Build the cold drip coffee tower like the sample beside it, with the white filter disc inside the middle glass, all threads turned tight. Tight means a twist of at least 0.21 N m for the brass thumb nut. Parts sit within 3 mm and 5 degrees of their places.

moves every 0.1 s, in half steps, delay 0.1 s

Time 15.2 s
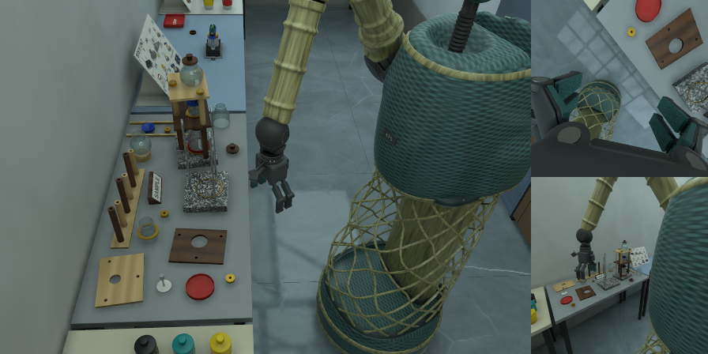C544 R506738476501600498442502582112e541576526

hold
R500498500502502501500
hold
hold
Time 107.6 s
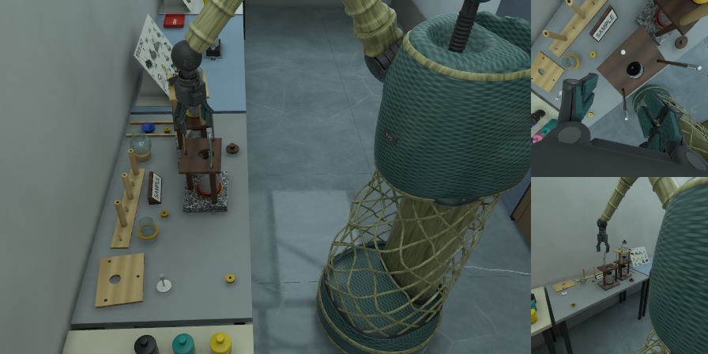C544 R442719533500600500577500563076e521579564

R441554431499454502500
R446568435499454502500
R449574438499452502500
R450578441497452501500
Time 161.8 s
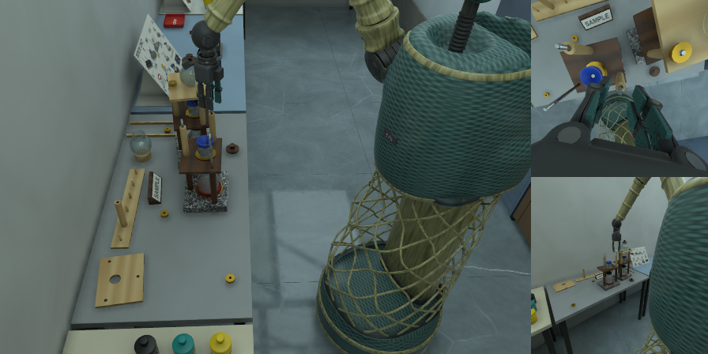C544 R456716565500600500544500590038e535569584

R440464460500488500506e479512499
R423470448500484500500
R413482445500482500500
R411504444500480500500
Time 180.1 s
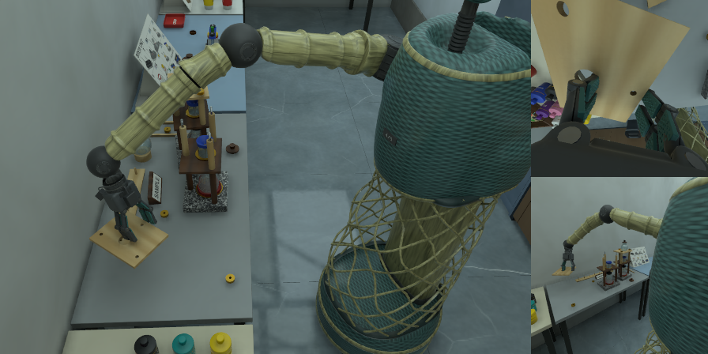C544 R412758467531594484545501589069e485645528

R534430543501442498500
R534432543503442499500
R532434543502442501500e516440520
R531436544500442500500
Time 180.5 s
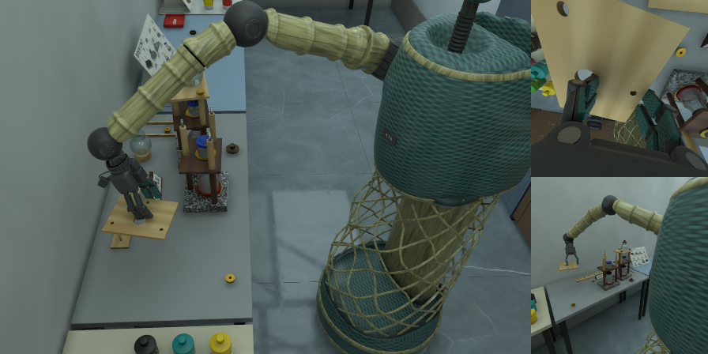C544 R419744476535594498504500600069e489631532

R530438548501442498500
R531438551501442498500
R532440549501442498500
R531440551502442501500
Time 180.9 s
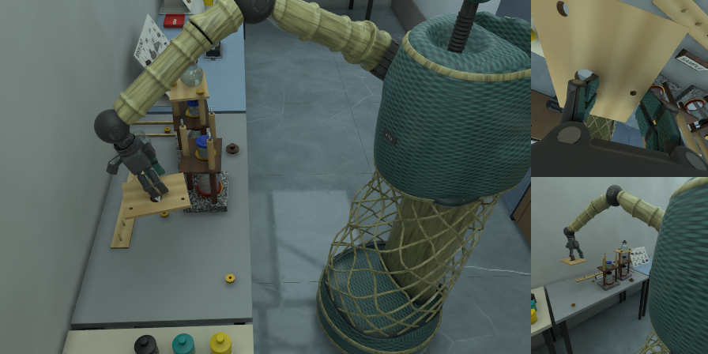C544 R426730488532594515457500590069e494618537

R529442557502442501500
R530444561501442498500
R529448565501442498500
R527452570500444500500
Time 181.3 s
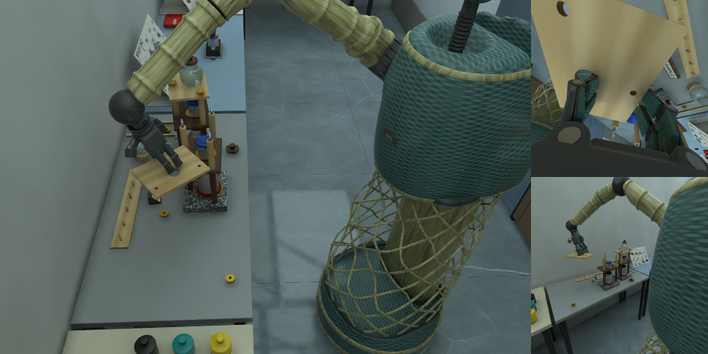C544 R432718502522594527423500564069e501603546

R529456575500444500500e534440567
R535464582501442498500e534442575
R538476587503442499500e536446576
R543490591502444501500
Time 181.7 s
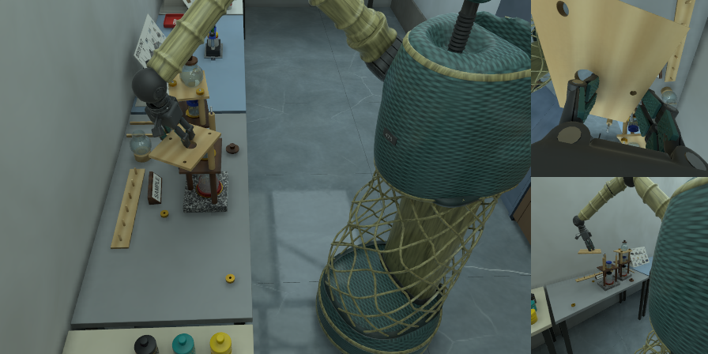C544 R439712517511593534405500531069e509590561

R548500588500446500500
R544504576501456498500
R535506558501468498500
R519504532501482498500
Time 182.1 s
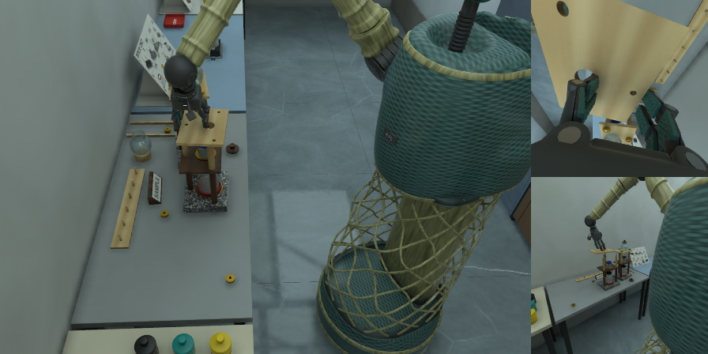C544 R448713534499594535400500497069e516582576

hold
R501498498
hold
R499500502
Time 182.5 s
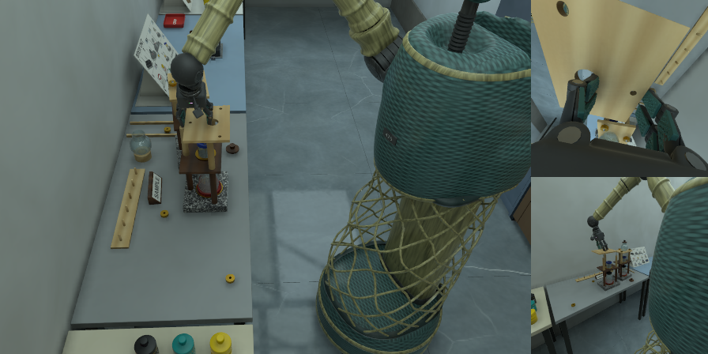C544 R448714535498593536400500495069e517582577

R490500518
R478502533
R472504543e490512530
R470506545e488512530
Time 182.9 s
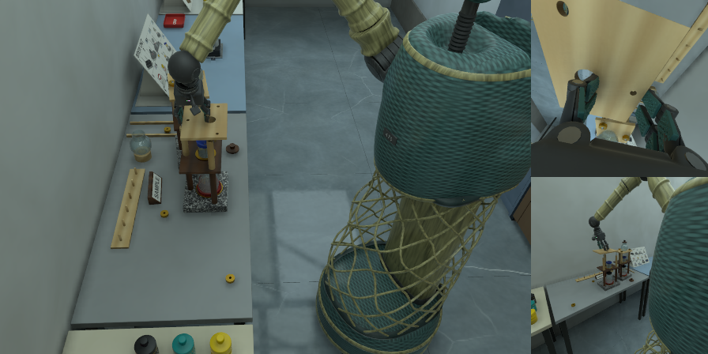C544 R445714541499593536400500495069e515583581

R471508543e489512526
R476512538502502501500e489512520
R485518525
R492522510
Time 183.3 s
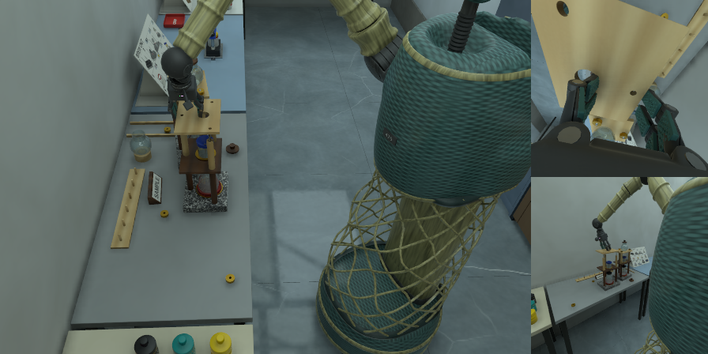C544 R439717549499593536400500496069e513586585

R499526502
R501524498
R503514499
hold
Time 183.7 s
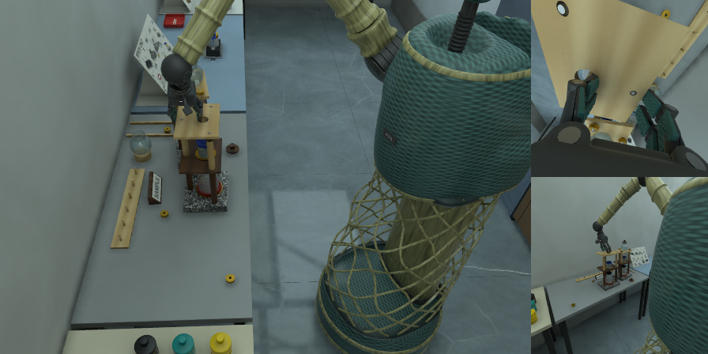C544 R439722550499593536400500496069e510588584

hold
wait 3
R501498498
hold
hold
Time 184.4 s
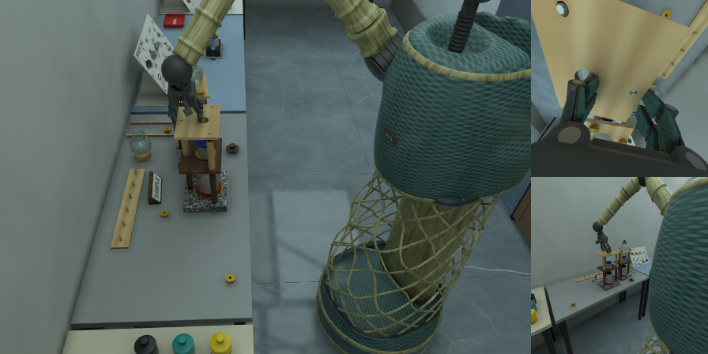C544 R439722550499593536400500496069e510588584

hold
R501500498
R501504498500498500500
R500510500
R500516500
R500516500
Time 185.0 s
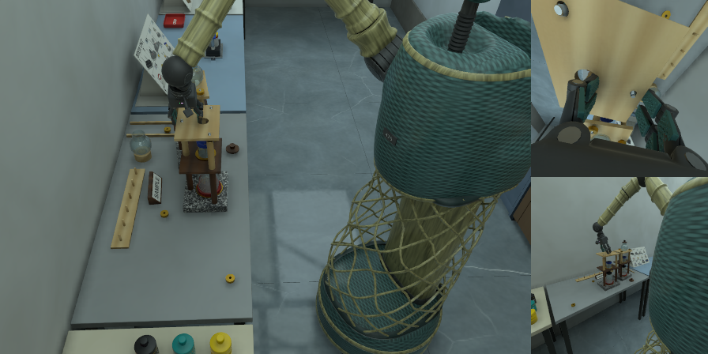C544 R439724550498593536400500495069e509589583

R503512499
R503504499
hold
hold
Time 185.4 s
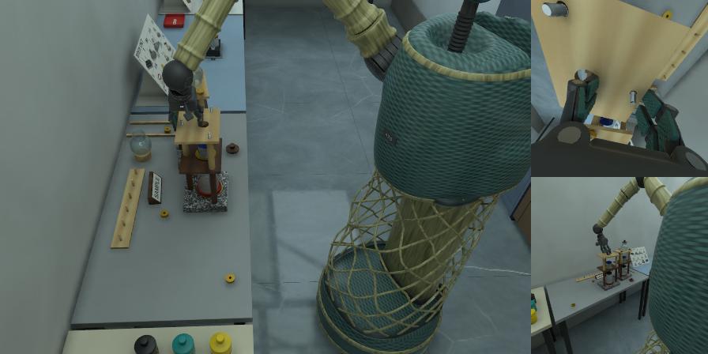C544 R439726549498593536400500495069e509590582

hold
R500500500500500500514
hold
hold
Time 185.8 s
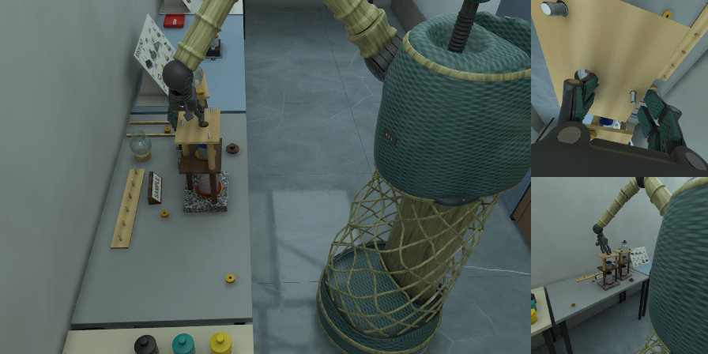C544 R439727550498593536400500495083e509590582

hold
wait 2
R501474498
R501450498
R503446492e521480518
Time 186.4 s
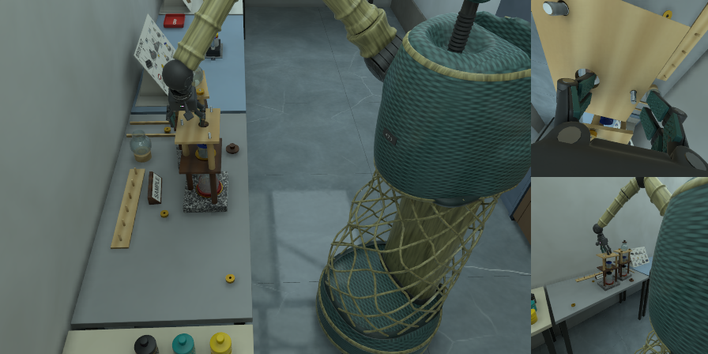C544 R439723549498593536400500495083e511587583

R505458485498500499500
R503470473498498499500
R503480461497498501500
R506492439496498501500
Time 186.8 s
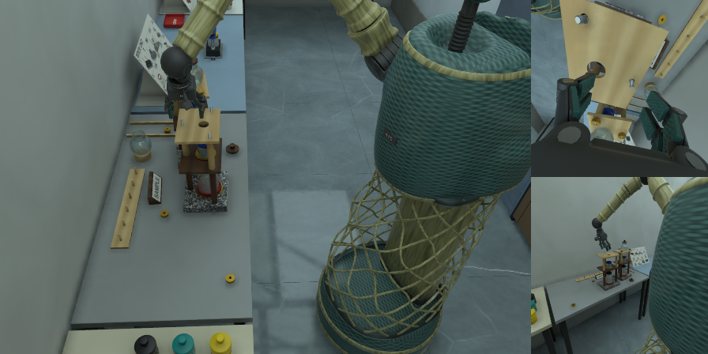C544 R439715545498594535400500494083e514585584

R511502419494496498463
R513518405494496498500
R516530398492496499500e479518449
R518538396492494499500e477524450
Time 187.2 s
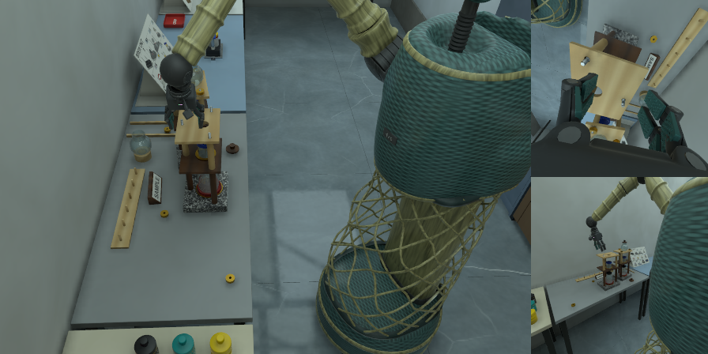C544 R442717527498595531400500492055e510587573

R522544400492492499500e478526448
R527552403490494499500e478528448
R532558407487494500500e479528451
R537564417489494501500e480530453
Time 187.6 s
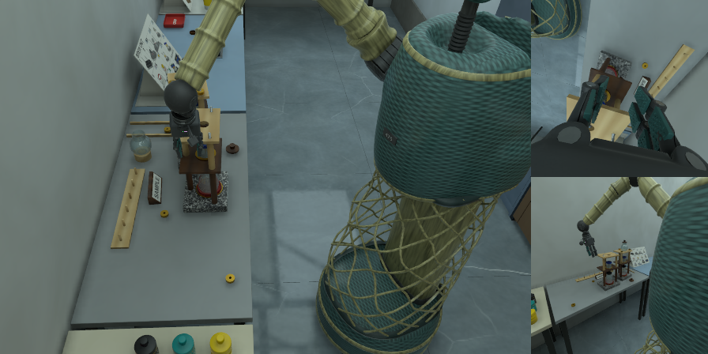C544 R447727506497597525401500487046e506593561

R542570426490492499500e480532453
R547578436488492498500e479534457
R547584442488494498500e479536457
R541586442490494499500e476544454
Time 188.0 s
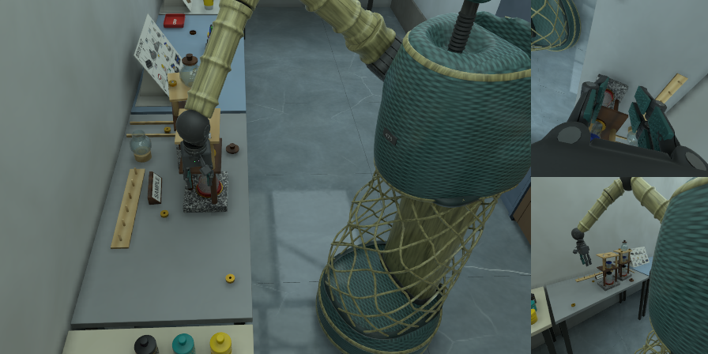C544 R457745489497599517402500481046e501601550

R533584435490492499500e475550449
R530584432488492498500
R530582430488494498500
R537580430491494497500
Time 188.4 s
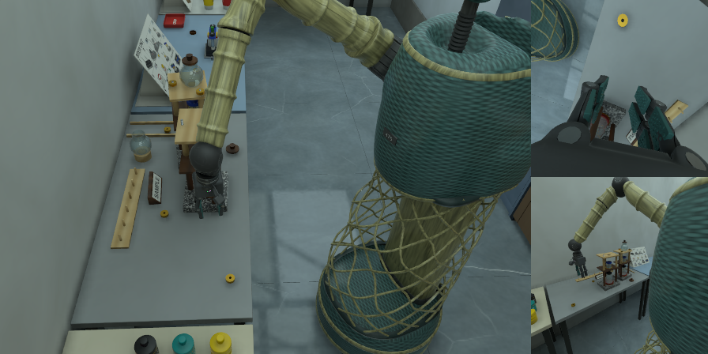C544 R463761476497599510403500477046e496612538

R538580431492494497500
R538580433492494499500
R538584437490494499500
R536588445490496499500
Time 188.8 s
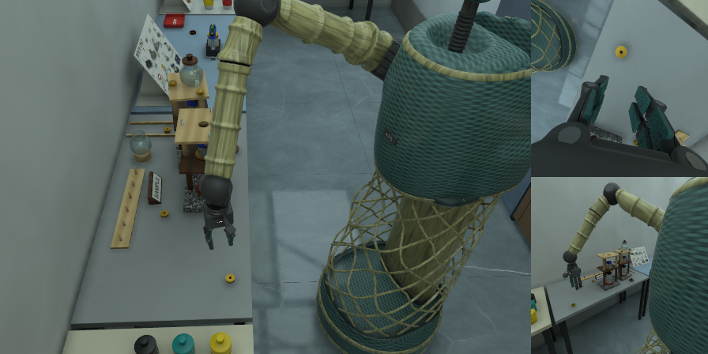C544 R471779461499600505404500472046e495626524

R531590453492496499500e491570452
R520582467
R513568481498498499500
R504536493
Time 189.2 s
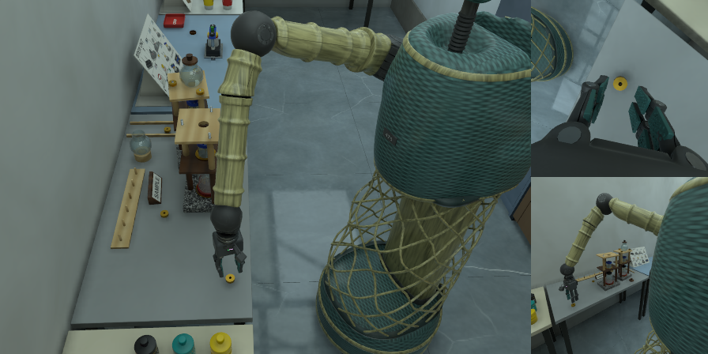C544 R477797452500600501405500470046e493640515

R500510500
hold
R499500502
hold
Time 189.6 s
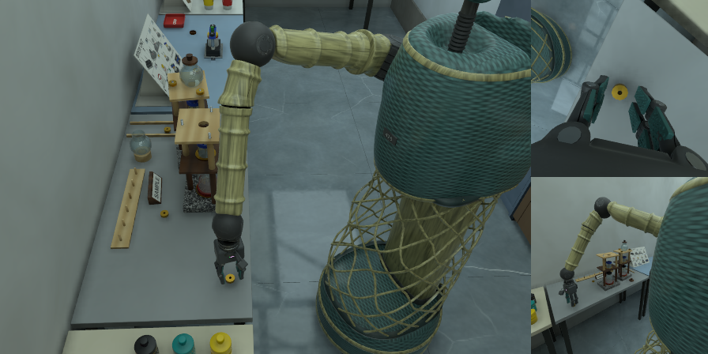C544 R477800452500600500405500470046e493641514

hold
hold
R499500502
hold
hold
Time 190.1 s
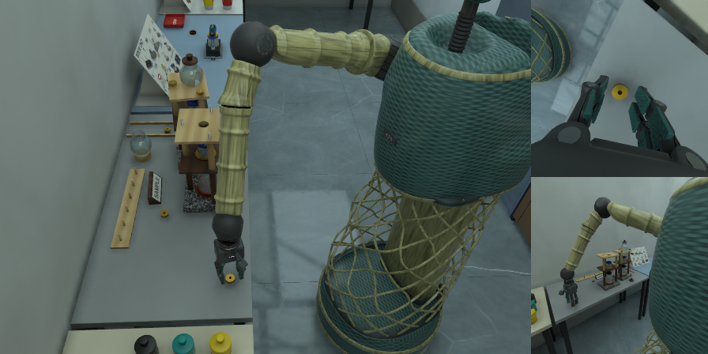C544 R477800452500600500405500470046e493641514

hold
R500516500
R500530500
R500530500
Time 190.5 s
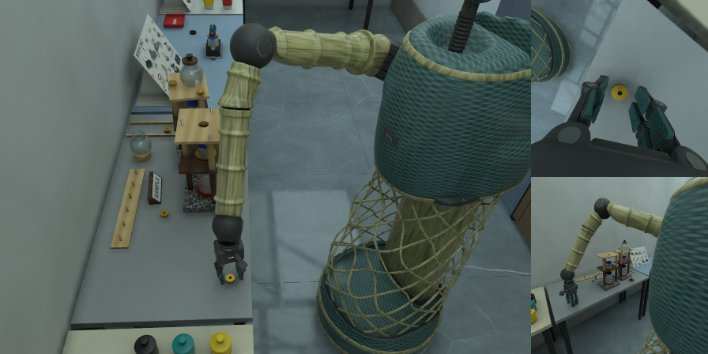C544 R477804452500600500405500470046e492644513

R498516499497500501500
R502506501
hold
hold
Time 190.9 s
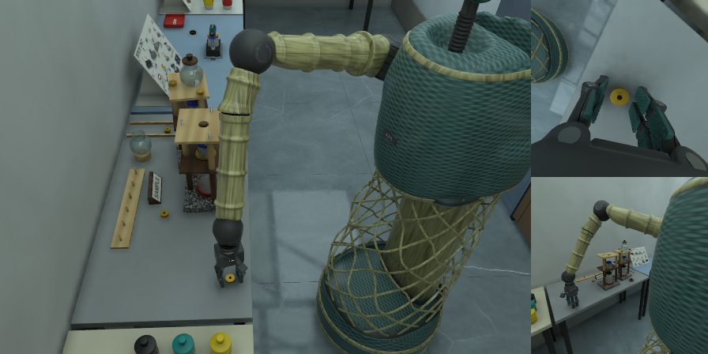C544 R477806452500600499405499470046e492645512

R500500500500500500468
R500500500
hold
hold
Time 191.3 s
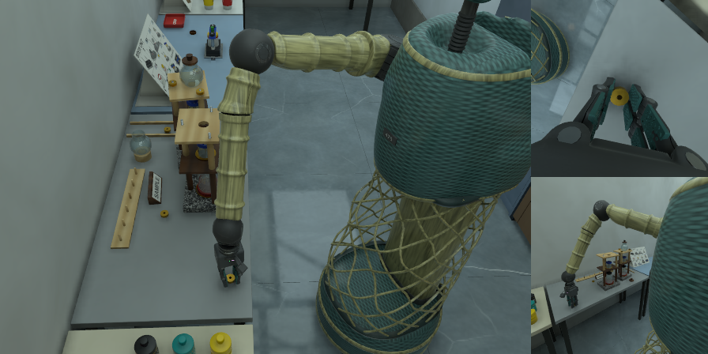C544 R477806452500600499405499470025e492645513

hold
hold
R500486500
R499468502
R497442508
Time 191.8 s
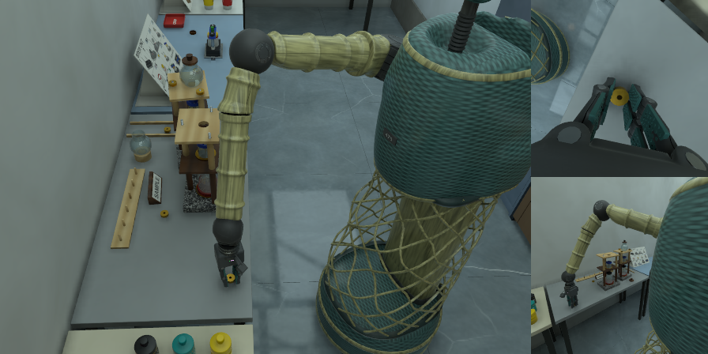C544 R477804452500600499405499470025e493642513

R492422518
R486410533
R480408546e496432575
R477412554
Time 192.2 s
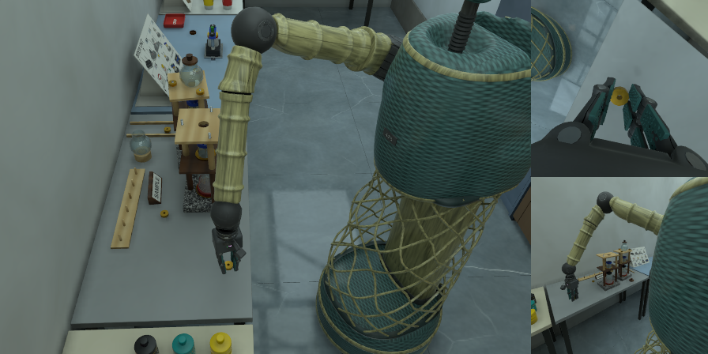C544 R474787458499600499405499470025e493628525

R476414559
R475414561
R475416561503500499500
R475418561
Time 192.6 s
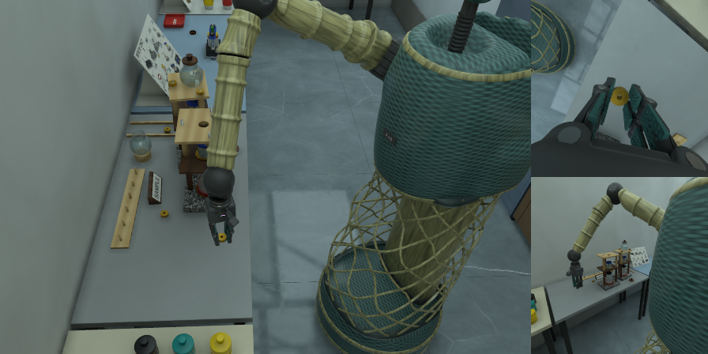C544 R469766472499600499405499470025e494614542

R474418563e508452589
R474416563e511456592
R476416564
R477416562
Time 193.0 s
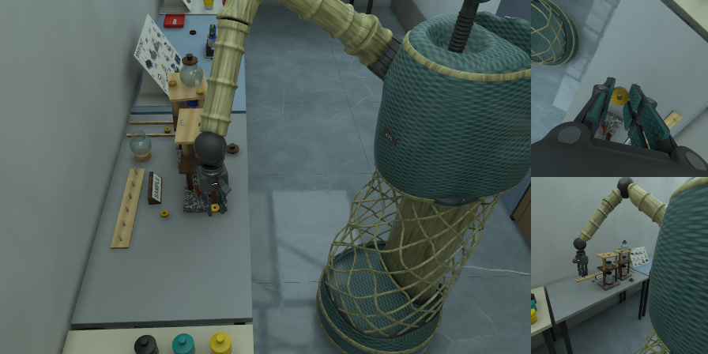C544 R464750484500600499405499470025e497604562

R477416562
R475416561
R475416561
R475418561e527476583
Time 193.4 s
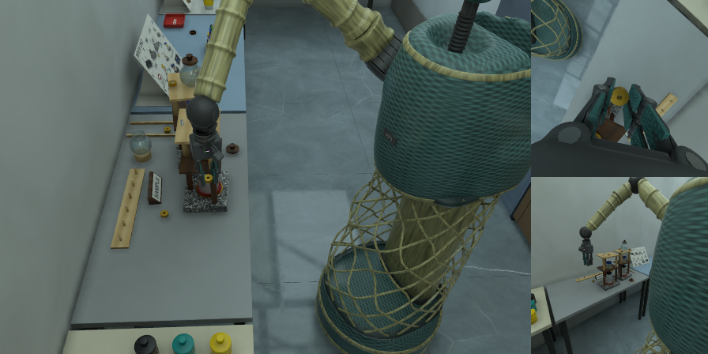C544 R459732497500600499405499470025e503595580

R472418562
R467422565
R462428569
R460440575
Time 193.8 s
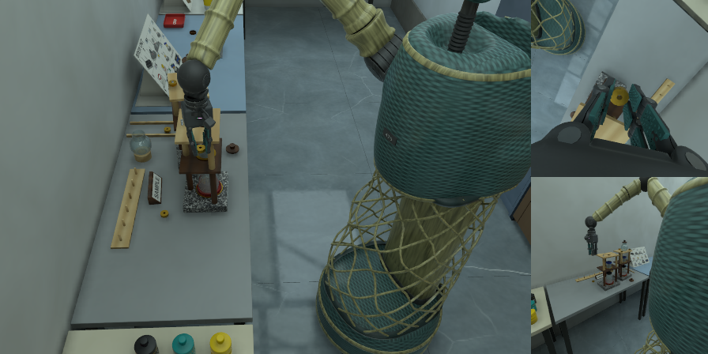C544 R452715512500600499405500470025e509592598

R456448580e518504572
R454460586e514510570
R454474590e512514565
R458494585e507518555
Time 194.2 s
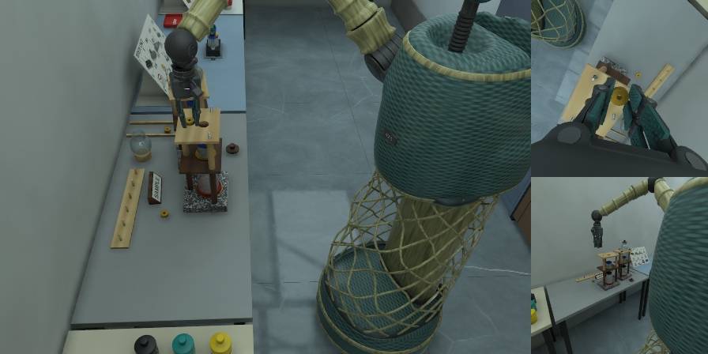C544 R442704532500600499405500470025e513594614

R464512574e500522544
R475534549
R487544525
R495530509
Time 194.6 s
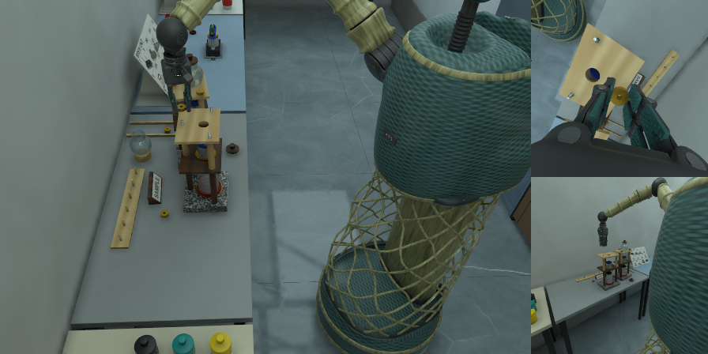C544 R436709544500600499405500470025e511598620

R500510500
hold
R503498499
hold
